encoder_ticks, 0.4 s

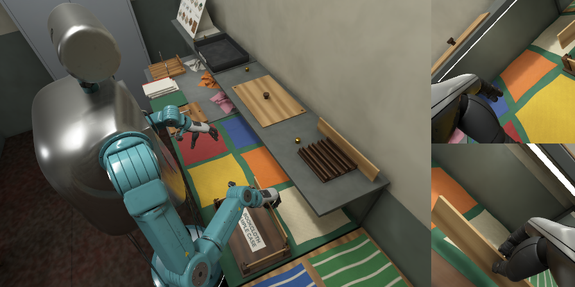R joints -5 31 -27 105 -8 -54 51, 393 -259 148, 10 -2 -99, 98 -15 11, 0, tips 14 39 124, 20 55 125, 2 54 125. L joints -11 14 -28 127 -8 -75 22, 322 124 224, 0 0 -100, -99 17 0, 96, tips 15 12 123, 21 -106 124, 4 -106 125. Torso joints 528. Base. Camera 58 -636 1064, 26 63 -73, 86 -50 -12
1994,2402,1743,3242,1958,1438,2633,0,14,39,124,20,55,125,2,54,125,1922,2205,1731,3488,1962,1197,2302,96,15,12,123,21,-106,124,4,-106,125,528,0,0,2048

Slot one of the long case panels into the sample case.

2002,2406,1731,3213,1976,1465,2617,0,18,67,111,20,39,118,4,43,120,1921,2205,1732,3489,1962,1197,2302,96,15,12,123,21,-106,124,4,-106,125,528,0,0,2048
